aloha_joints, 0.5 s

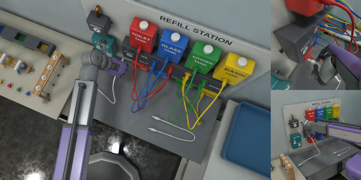R joints -7 88 147 -32 -78 118, 749 -7 986, 39 12 -91, -12 -98 -18, 0, tips 16 37 104, 19 58 103, 7 33 70, -8 29 64, -17 31 56. Torso joints 709. Base. Camera 377 -174 2017, 25 6 -97, 23 -97 -1
[-0.128, 1.533, 0.147, -0.557, -1.368, 2.053, 0.00, 0.016, 0.037, 0.104, 0.019, 0.058, 0.103, 0.007, 0.033, 0.070, -0.008, 0.029, 0.064, -0.017, 0.031, 0.056, 0.709, 0.000, 0.000, 0.000]

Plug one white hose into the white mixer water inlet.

[-0.095, 1.546, 0.159, -0.561, -1.390, 2.051, 0.00, 0.020, 0.051, 0.094, 0.021, 0.046, 0.096, 0.007, 0.032, 0.068, -0.008, 0.029, 0.061, -0.017, 0.031, 0.054, 0.709, 0.000, 0.000, 0.000]
